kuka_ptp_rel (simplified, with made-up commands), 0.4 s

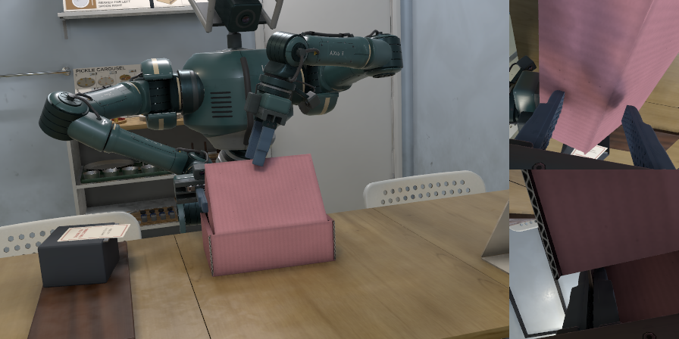R joints 90 42 -125 129 -15 -90 117, 504 -168 108, 99 -4 -14, 4 100 1, 2. L joints 102 10 -91 74 111 -77 -28, 494 -69 190, -2 -35 -94, 100 -3 -1, 61. Torso joints 264. Base. Camera 1559 -310 398, -95 21 -21, 23 97 -6

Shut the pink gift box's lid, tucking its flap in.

R: GRIP(0.3)
L: PTP_REL {A1 -1.15, A2 0.92, A3 -1.46, A4 2.97, A5 -5.43, A6 4.90, A7 0.24}
L: GRIP(43.9)
